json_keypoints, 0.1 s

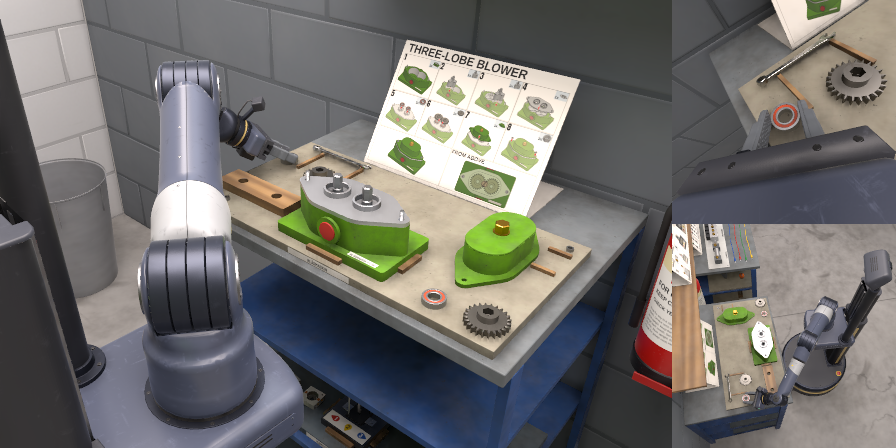R 604 462 41, 79 -28 -55, -33 -94 1, 41. Base. Camera -256 -579 685, 59 61 -53, 72 -70 0
{"arm": {"points": [510.1, 496.2, 107.3, 614.5, 490.8, 41.0, 594.3, 433.7, 41.4]}, "base": [0.0, 0.0, 0.000]}

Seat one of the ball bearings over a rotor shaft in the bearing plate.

{"arm": {"points": [503.6, 480.0, 127.0, 606.5, 472.7, 60.6, 590.8, 424.2, 61.1]}}
